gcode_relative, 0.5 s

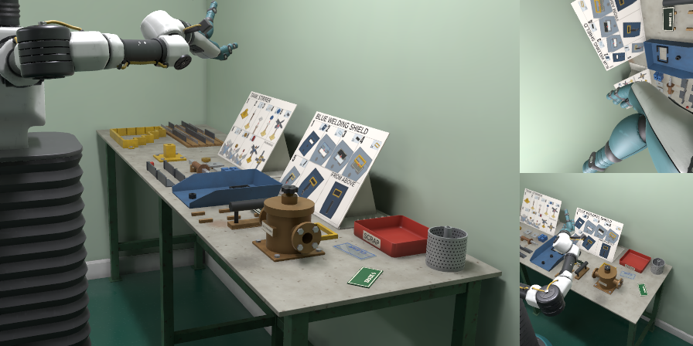R 494 -240 545, 67 56 49, 49 17 -86, 96, tips 15 -12 123, 21 106 124, 4 106 125, -13 107 122, -28 104 102. Base. Camera -63 -1776 577, 38 89 -24, 92 -39 2

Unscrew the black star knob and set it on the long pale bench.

G91 G1 X29.4 Y-82.9 Z-24.1 A53.5 B17.8 C-1.6 S96.0
